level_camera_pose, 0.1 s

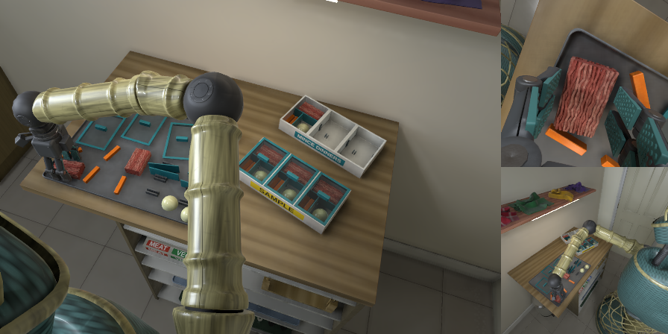R -484 920 637, 0 100 -1, 13 1 99, 63. Base. Camera 954, 4 82 58, 100 -5 0
R379730409500600499513501599063 B500500500

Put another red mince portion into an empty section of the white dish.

R379730409500600499513501599055
